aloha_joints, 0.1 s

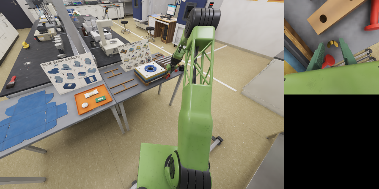R joints 3 49 93 16 22 -35, 995 -31 12, 28 9 -96, 31 -95 0, 44. Torso joints 586. Base. Head 5 49. Camera 18 202 704, 66 6 -75, 9 -100 0
[0.060, 0.860, 1.630, 0.281, 0.388, -0.617, 0.42, 0.586, 0.000, 0.000, 0.000, 0.091, 0.850]

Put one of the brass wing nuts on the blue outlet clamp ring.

[0.060, 0.867, 1.630, 0.286, 0.380, -0.622, 0.42, 0.586, 0.000, 0.000, 0.000, 0.090, 0.849]
